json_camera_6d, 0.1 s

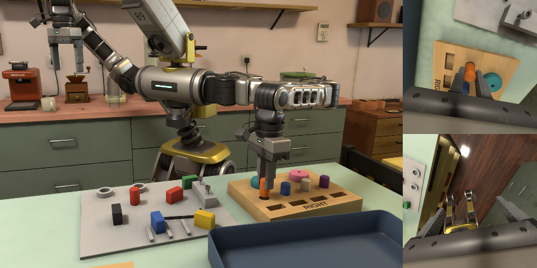R -423 -211 1050, -1 96 27, -83 -16 54, 110. L 156 117 809, -1 96 27, -37 -25 89, 23. Base. Camera 408, 1 -96 -27
{"right": {"position": [-0.423, -0.211, 1.050], "rotation": [-0.564, 0.217, -0.797, -0.826, -0.159, 0.541], "gripper": 0.110}, "left": {"position": [0.156, 0.117, 0.809], "rotation": [-0.930, 0.088, -0.358, -0.368, -0.255, 0.894], "gripper": 0.023}, "base": [0.000, 0.000, 0.000]}

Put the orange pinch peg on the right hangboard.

{"right": {"position": [-0.423, -0.211, 1.050], "rotation": [-0.564, 0.218, -0.797, -0.826, -0.159, 0.541], "gripper": 0.110}, "left": {"position": [0.155, 0.123, 0.811], "rotation": [-0.930, 0.088, -0.358, -0.368, -0.254, 0.894], "gripper": 0.000}, "base": [0.000, 0.000, 0.000]}
